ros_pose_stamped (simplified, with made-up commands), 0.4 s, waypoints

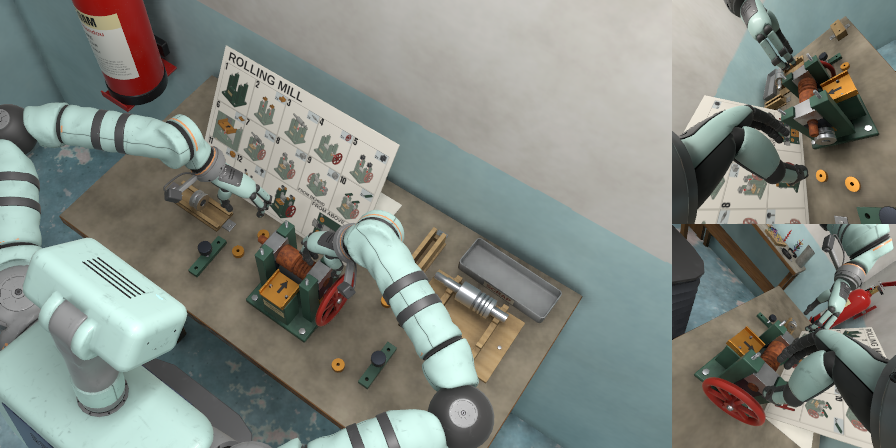R 464 -70 193, -1 -1 -100, 0 100 -1, 37, tips 12 15 104, 18 64 105, 3 64 105. L 477 124 182, 0 0 -100, -48 88 0, 45, tips 13 -10 104, 18 -68 105, 3 -68 105. Base. Camera 16 -444 1335, 40 31 -86, 60 -80 -1
right_pose: {position: {x: 0.4644, y: -0.0697, z: 0.1927}, orientation: {x: 0.002, y: -1.000, z: 0.003, w: 0.005}}
right_gripper: {position: 0.0365}
right_thumb: {thumb_x: 0.0124, thumb_y: 0.0147, thumb_z: 0.1042}
right_index: {index_x: 0.0180, index_y: 0.0639, index_z: 0.1054}
right_middle: {middle_x: 0.0031, middle_y: 0.0637, middle_z: 0.1052}
left_pose: {position: {x: 0.4772, y: 0.1240, z: 0.1822}, orientation: {x: -0.247, y: 0.969, z: 0.001, w: 0.001}}
left_gripper: {position: 0.0452}
left_thumb: {thumb_x: 0.0130, thumb_y: -0.0103, thumb_z: 0.1044}
left_index: {index_x: 0.0179, index_y: -0.0683, index_z: 0.1052}
left_middle: {middle_x: 0.0031, middle_y: -0.0680, middle_z: 0.1053}
base: {forward: 0.0000, left: 0.0000, turn_left: 0.000}

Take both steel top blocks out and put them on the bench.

right_pose: {position: {x: 0.4667, y: -0.0576, z: 0.1739}, orientation: {x: 0.001, y: -1.000, z: 0.001, w: 0.004}}
right_gripper: {position: 0.0369}
right_thumb: {thumb_x: 0.0125, thumb_y: 0.0137, thumb_z: 0.1042}
right_index: {index_x: 0.0179, index_y: 0.0634, index_z: 0.1053}
right_middle: {middle_x: 0.0032, middle_y: 0.0638, middle_z: 0.1052}
left_pose: {position: {x: 0.4683, y: 0.0585, z: 0.1983}, orientation: {x: -0.037, y: 0.999, z: -0.002, w: 0.000}}
left_gripper: {position: 0.0455}
left_thumb: {thumb_x: 0.0132, thumb_y: -0.0102, thumb_z: 0.1044}
left_index: {index_x: 0.0175, index_y: -0.0676, index_z: 0.1052}
left_middle: {middle_x: 0.0031, middle_y: -0.0678, middle_z: 0.1053}
base: {forward: -0.0001, left: -0.0001, turn_left: 0.000}
